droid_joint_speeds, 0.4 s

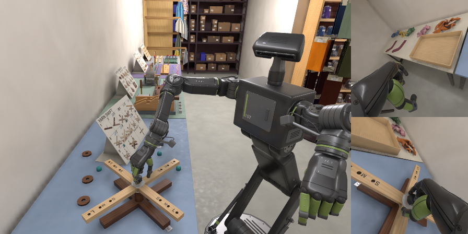R joints 96 28 -116 83 -114 41 -123, 614 -107 141, 1 1 -100, 97 26 1, 25, tips 18 21 124, 16 79 126, 6 43 74, -10 40 66, -21 39 59. L joints 75 78 -43 111 68 -99 48, 441 439 373, 0 -1 -100, -90 -43 0, 38, tips 15 -11 114, 15 -83 115, 6 -43 74, -10 -40 66, -21 -39 59. Torso joints 462. Base. Camera 880 613 772, -46 -78 -42, -87 50 1

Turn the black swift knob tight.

[0.00, 0.13, -0.01, -0.03, 0.10, -0.07, -0.20, 0.75, -0.003, -0.002, 0.000, 0.002, -0.004, 0.001, 0.000, 0.000, 0.000, 0.000, 0.000, 0.000, 0.000, 0.000, 0.000, 0.01, -0.01, 0.00, 0.01, 0.00, -0.01, 0.01, 0.60, 0.000, 0.000, 0.000, 0.000, 0.000, 0.000, 0.000, 0.000, 0.000, 0.000, 0.000, 0.000, 0.000, 0.000, 0.000, 0.000, 0.000, 0.000, -0.003]
